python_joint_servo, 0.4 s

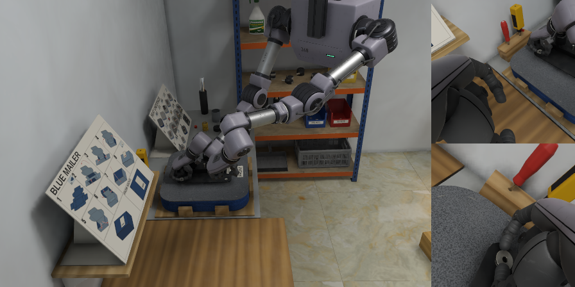R joints 25 1 38 -37 -41 68, 576 -348 92, 0 0 -100, 72 -70 0, 6, tips 16 33 107, 23 65 109, 5 44 67, -12 41 60, -27 39 54. L joints 58 -13 37 27 -88 -45, 627 22 339, -32 -5 -95, -44 89 10, 20, tips 16 -22 108, 23 -71 110, 5 -43 74, -11 -40 66, -27 -38 60. Torso joints 647. Base. Camera 1330 855 1143, -53 -66 -52, -75 66 -7
right.servo_j([0.436, 0.024, 0.661, -0.653, -0.713, 1.189])
right.gripper.move(0.006)
right.move_thumb(0.016, 0.033, 0.107)
right.move_index(0.023, 0.065, 0.109)
right.move_middle(0.005, 0.044, 0.067)
right.move_ring(-0.012, 0.041, 0.060)
right.move_little(-0.027, 0.039, 0.054)
left.servo_j([1.007, -0.234, 0.647, 0.478, -1.535, -0.789])
left.gripper.move(0.020)
left.move_thumb(0.016, -0.022, 0.108)
left.move_index(0.023, -0.071, 0.110)
left.move_middle(0.005, -0.043, 0.074)
left.move_ring(-0.011, -0.040, 0.066)
left.move_little(-0.027, -0.038, 0.060)
torso.move(0.647)
base.move(0.000, 0.000, 0.000)

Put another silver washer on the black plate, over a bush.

right.servo_j([0.445, 0.023, 0.621, -0.675, -0.688, 1.219])
right.gripper.move(0.003)
right.move_thumb(0.016, 0.036, 0.107)
right.move_index(0.023, 0.063, 0.109)
right.move_middle(0.005, 0.044, 0.066)
right.move_ring(-0.012, 0.042, 0.059)
right.move_little(-0.027, 0.039, 0.053)
left.servo_j([1.004, -0.233, 0.652, 0.478, -1.539, -0.787])
left.move_index(0.023, -0.070, 0.109)
left.move_middle(0.005, -0.043, 0.075)
left.move_little(-0.027, -0.037, 0.059)
